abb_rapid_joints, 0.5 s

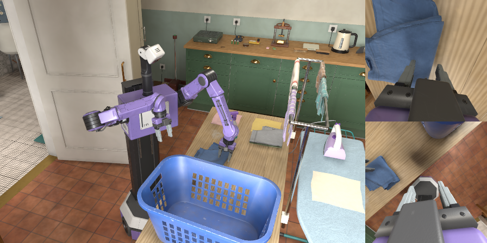R joints 121 36 93 123 -35 -110 114, 363 -49 1081, 24 5 -97, 18 -98 0, 60. L joints 141 5 -13 113 23 -41 110, 428 325 833, -10 -7 -99, 84 53 -12, 54. Torso joints 701. Base. Camera 1602 -645 2032, -74 42 -53, 50 87 -1
T_ROB_R: MoveAbsJ [121.5,35.8,92.7,123.5,-35.3,-109.8,113.7], vmax, fine, tool0;
T_ROB_R: g_MoveTo 60.2;
T_ROB_L: MoveAbsJ [140.6,4.7,-12.7,112.5,22.5,-40.9,109.9], vmax, fine, tool0;
T_ROB_L: g_MoveTo 54.2;
Set_torso [700.8];
Set_base [0.0,0.0,0.0];

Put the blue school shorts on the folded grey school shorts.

T_ROB_L: MoveAbsJ [138.3,5.2,-12.3,112.2,22.3,-38.4,108.8], vmax, fine, tool0;
